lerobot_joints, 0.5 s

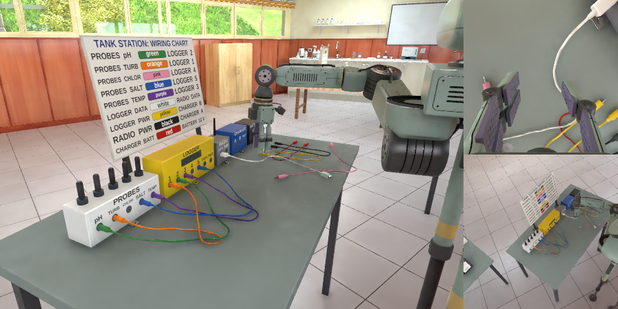R joints 80 106 -86 100 107 -89 -27, 680 -233 88, 4 3 -100, 74 -68 1, 56. Torso joints 619. Base. Camera 275 750 436, 44 -83 -34, -89 -47 0
{"j1.pos": 79.9, "j2.pos": 105.5, "j3.pos": -85.9, "j4.pos": 99.7, "j5.pos": 106.7, "j6.pos": -88.7, "j7.pos": -26.8, "grip.pos": 47, "t1.pos": 618.6, "forward.pos": 0.0, "left.pos": 0.0, "turn_left.pos": 0.0}

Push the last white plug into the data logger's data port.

{"j1.pos": 94.9, "j2.pos": 100.7, "j3.pos": -79.1, "j4.pos": 113.4, "j5.pos": 105.6, "j6.pos": -94.9, "j7.pos": -75.3, "grip.pos": 47, "t1.pos": 619.2, "forward.pos": 0.0, "left.pos": 0.0, "turn_left.pos": 0.0}
